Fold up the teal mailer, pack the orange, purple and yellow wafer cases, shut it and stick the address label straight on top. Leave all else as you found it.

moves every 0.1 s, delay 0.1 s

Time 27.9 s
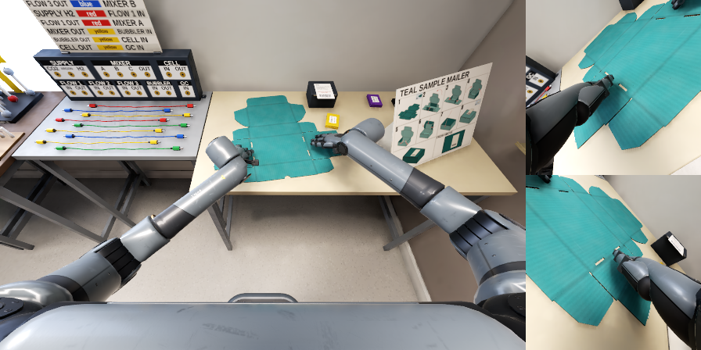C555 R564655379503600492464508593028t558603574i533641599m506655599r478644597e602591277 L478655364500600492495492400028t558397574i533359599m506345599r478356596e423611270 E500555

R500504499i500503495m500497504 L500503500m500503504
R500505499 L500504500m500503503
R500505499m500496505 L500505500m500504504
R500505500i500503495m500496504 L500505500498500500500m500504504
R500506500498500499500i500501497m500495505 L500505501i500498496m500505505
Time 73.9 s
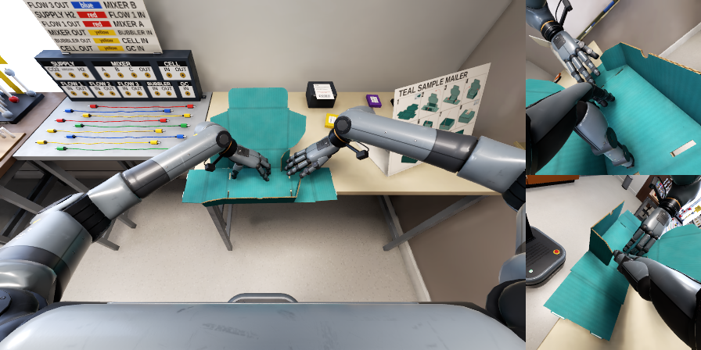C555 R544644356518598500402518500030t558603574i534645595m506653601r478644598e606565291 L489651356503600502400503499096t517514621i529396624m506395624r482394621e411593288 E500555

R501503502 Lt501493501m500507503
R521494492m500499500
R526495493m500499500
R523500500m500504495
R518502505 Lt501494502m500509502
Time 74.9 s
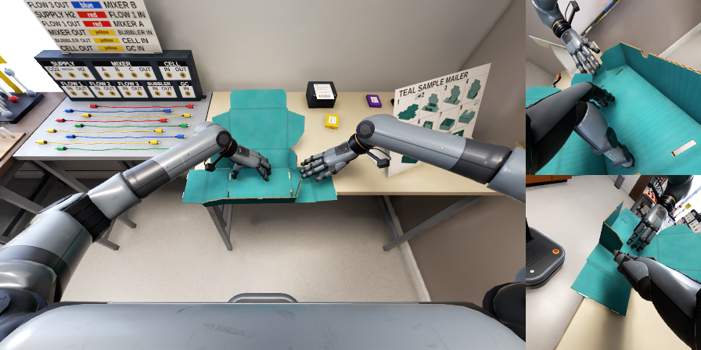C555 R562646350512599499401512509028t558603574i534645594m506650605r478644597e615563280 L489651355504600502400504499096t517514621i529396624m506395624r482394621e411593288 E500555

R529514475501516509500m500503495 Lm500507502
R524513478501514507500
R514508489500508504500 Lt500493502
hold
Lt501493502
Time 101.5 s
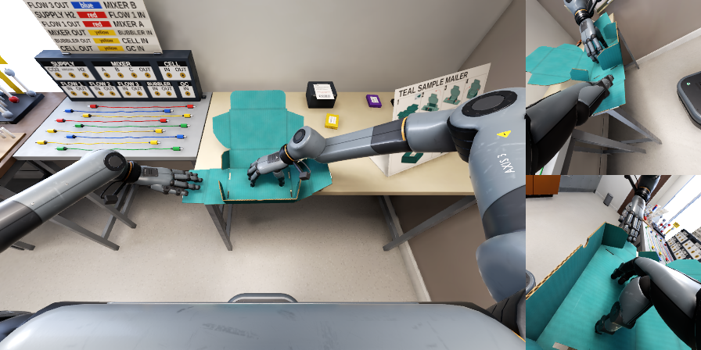C555 R504651348497600501400497507084t517496623i528597625m506597625r483597621e586553307 L422650335500600500407500462027t558397574i533360600m506347601r478359601e377575247 E500555

Rt499512502 L508513469504484495500
L509514467504483495500
L510514469504483495500
Rm500502500 L512514470504484495500
Rt500506501i500498500m500501500 L514514471504484495500
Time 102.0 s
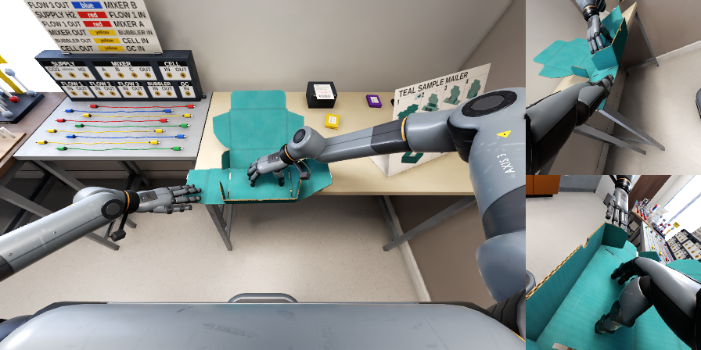C555 R504651348498600501400497507084t517496624i528597625m506596625r483597621e586552308 L427657318507599509423511437027t558397574i533360600m506347601r478359601e375569227 E500555

Rt500509501i500496501m500499500 L515513472504484495500
Rt500513501i500494501m500497500 L514513472504483495500
Rt500513502 L513513474505483496500
Rt500511502i500497500 L514516479505483497500
Rt500510501i500498500m500499501 L515520485504483497500
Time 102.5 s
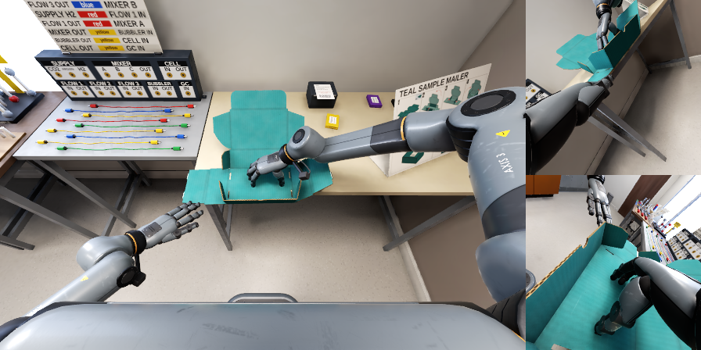C555 R504651348498600500400498507083t517495624i528593626m506595624r483597621e586552308 L435664302512597520447523418027t558397574i533360600m506347601r478359601e396586195 E500555

Rt500509501i500499500 L513522500503485498500
R503516499t500508501 L510522519503488499500
Rt500507501i500501500m500500501 L506508526
Rt500506501 L501488522500500500500
Rt500505501 L496476517499507500500
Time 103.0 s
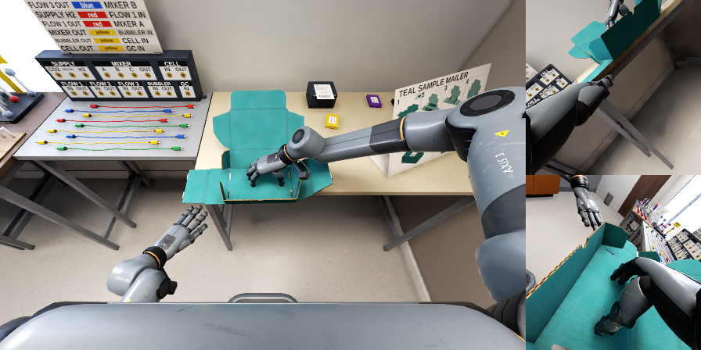C555 R503651348498600500400498507083t517495623i528593625m506595624r483597621e585552308 L440671306510596527466529411027t558397574i533360600m506347601r478359601e415600191 E500555

Ri500502500m500501501 L494474514498514500500i500497496
Rt500504501 L494476514498517501500e437470534
L495481515498518501500e441464541
L497485515497519501500m500497497
L498487515497519501500
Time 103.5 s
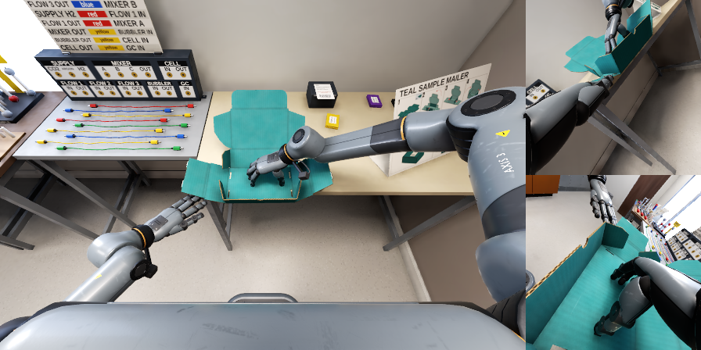C555 R504651348498600501400498507084t517494623i528595625m506595624r483597621e586552308 L438659312515596522446527421026t558397574i533360600m506349603r478358601e392588204 E500555

Rt500506501i500499500m500501501 L499488515497518501500m500498497
Rt500507501 L498489517498518502500m500498497e475453559
L498491519498517502500i501496494m500498498e488473545
L501491520498517502500i501495493e498498529
Rt499506501 L504491520498518501500m500500499e503514521
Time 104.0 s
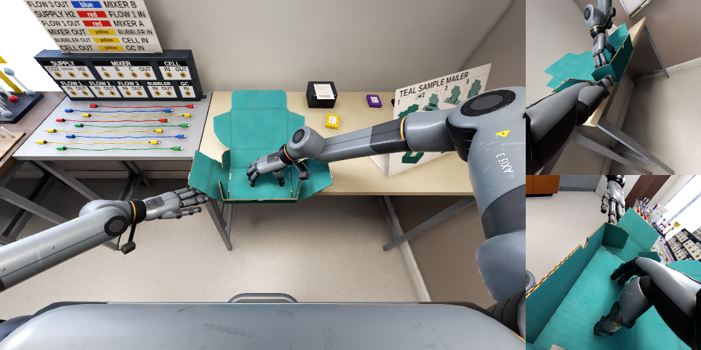C555 R503651348498600501400498507084t517494623i528595625m506595624r483597621e586552308 L436652320517598512419521445027t558397574i533360601m506346600r478358601e374565236 E500555

Rt499505501m500501501 L507492521499519501500i501496493m500501500
Ri500501500 L509493523499518501500i501496493m500500499
Rt500504501 L512494524498518502500i501496493
L516495524498518503500i500498496m500499499
L520496524499518503500i500500499
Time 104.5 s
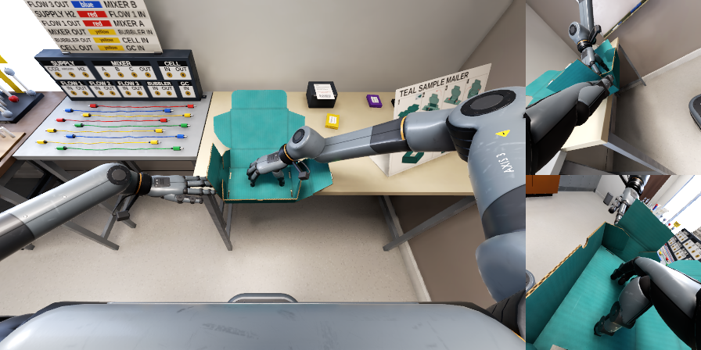C555 R504651348498600501400498507085t517494623i528596625m506595624r483597621e586552308 L441647330516599505405517475028t558397574i533358597m506348602r478358601e378576250 E500555

L509499514499510502500
Rt500506501i500499500 L489504499499498500500i500500499
L478509489500491499500i500500499m500497497
L480512488500490499500m500498498
L487513491500491499500i500499499m500498498
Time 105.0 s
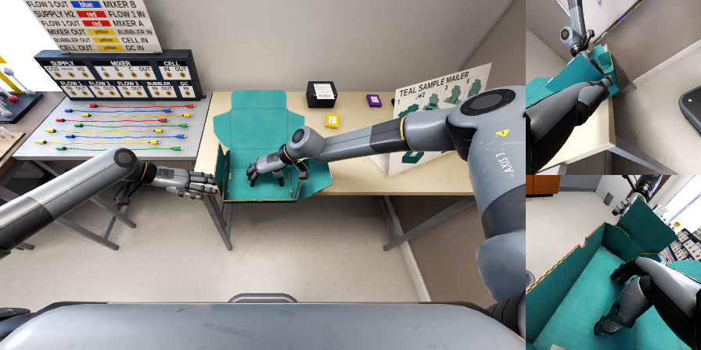C555 R504651348498600501400498507084t517494623i528595625m506595624r483597621e586552308 L437648331516599504404516479026t558397574i533361602m506347601r478358600e378576248 E500555

Rt499505501 L491513493500492498500i501496495m500498498
L488511492500493498500
Rt499504501i500501500 L482510488500494499500m500500501
L471506484499494500500m500502502e493482480
L461502479499494501500i500497496
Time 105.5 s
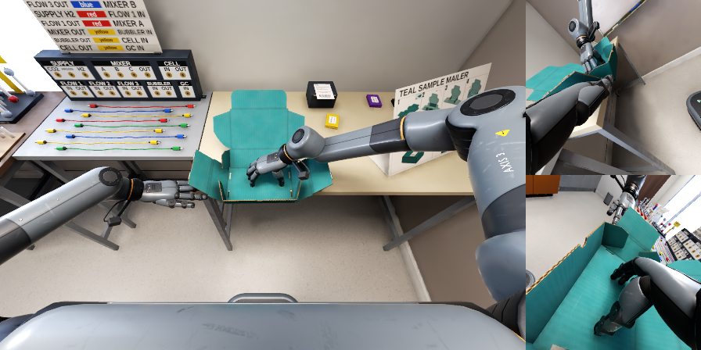C555 R503651348498600501400498507084t517494623i528595625m506595624r483597621e586552308 L431653325518598507408519467028t558397574i533361601m506345599r478358600e376574241 E500555

Rt500506501i500499500 L461492477498493503500
Rt500508501i500498500m500501501 L469481476496491506500
Ri500498500 L483476481495490507500
L496477488496491506500
Rt500507501 L502479493496493505500
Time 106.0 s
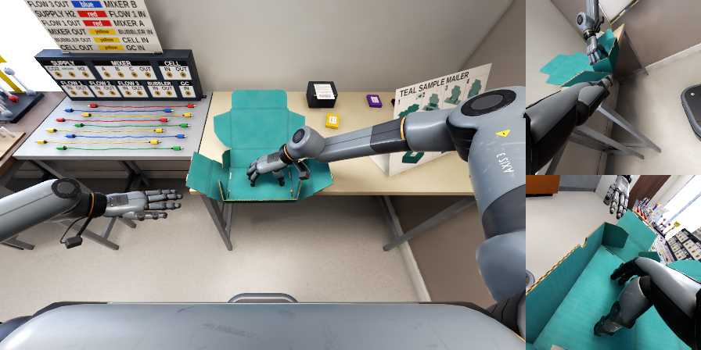C555 R504651348498600501400498507084t517494623i528595625m506595624r483597621e586552308 L414646313510599505413511452027t558397574i533360601m506347601r478358600e373552231 E500555

Rt500505501i500501500 L505480494495494505500e504466499
Rm500501501 L509476493494492506500e504483483
L511469493494489507500e503496467
Rt499505501 L518468501496486507500e502503473
Rt499504501 L529474513498484505500e500506495
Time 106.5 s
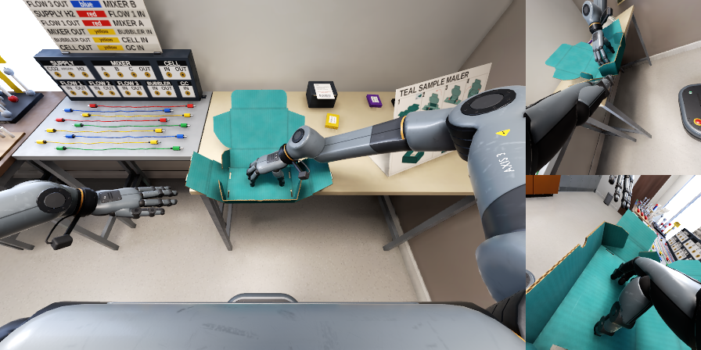C555 R504651348498600500400498507085t517494623i528595625m506595624r483597621e586552308 L417633307499600497421498439027t558397574i533360601m506347601r478358600e374538224 E500555

L537484522499484502500e497506515
L540491529501485500500e498494537
L537496529502487499500e502476549
R504516499 L531498524502489498500e511463553
Rt500505501 L525498520502491498500e518459549
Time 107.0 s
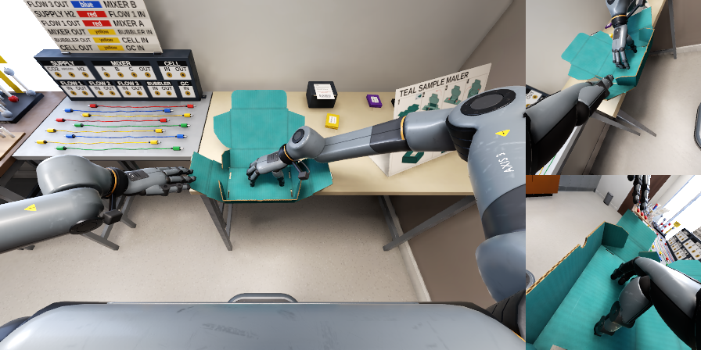C555 R503651348498600501400498507085t517494623i528595625m506595624r483597621e586552308 L437623318496600497443495418027t558397574i533360600m506347601r478358600e376529241 E500555

L524499518501492498500e520469544
L528498524501489499500e523479545
L537498529501487498500e529484550
L530498523502490498500e523490536
Le510497514
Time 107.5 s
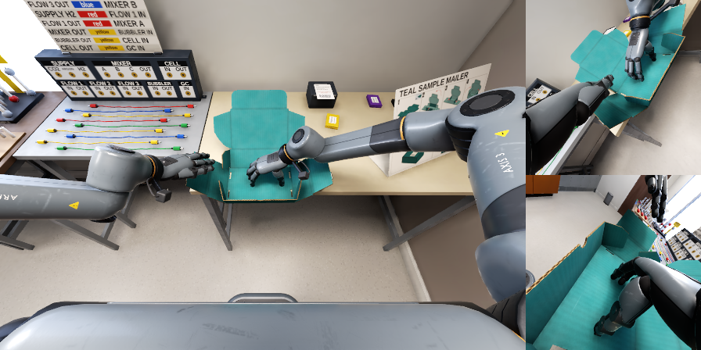C555 R504651348498600501400498507085t517494623i528595625m506594624r483597621e586552308 L454621329499600499459499409027t558397574i533360600m506347601r478358600e389517266 E500555

L501501504
hold
Rt499505501i500499500
L498501504
L492501505500498501500
